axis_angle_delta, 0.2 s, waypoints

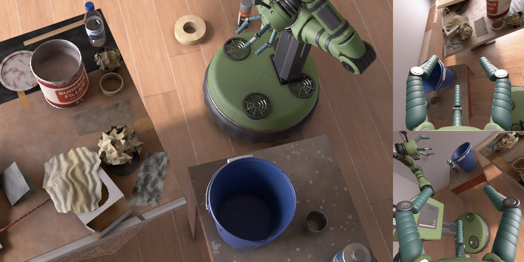R 461 -94 319, -17 93 -32, 98 15 -9, 102. L 301 373 367, 79 25 -56, 28 -96 -3, 87. Camera 714 1229 1774, -12 -40 -91, -97 25 2

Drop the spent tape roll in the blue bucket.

right position: 0.0 0.1 0.0
left position: 2.1 0.1 -4.8; rotation: 0.43 0.43 -0.80 5.0; gripper: 7.5
